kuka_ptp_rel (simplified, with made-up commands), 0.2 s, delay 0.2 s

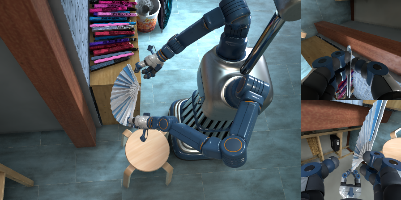R joints -68 45 -55 129 153 25 44, 504 2 1047, 73 26 -64, -64 -9 -76, 40, tips 0 -33 115, 15 31 117, -15 29 117. L joints 63 57 59 116 45 -23 77, 568 222 952, 72 -31 -62, 66 1 76, 0, tips 0 11 114, 15 -9 115, -15 -11 117. Torso joints 209. Camera 578 726 2392, -7 -39 -92, -100 8 4

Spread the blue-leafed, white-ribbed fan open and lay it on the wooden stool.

R: PTP_REL {A1 -0.85, A2 -1.58, A3 -1.66, A4 1.12, A5 -1.50, A6 -0.12, A7 -0.06}
R: GRIP(42.8)
L: PTP_REL {A1 7.78, A2 10.45, A3 0.17, A4 -3.92, A5 -12.31, A6 6.53, A7 -5.25}
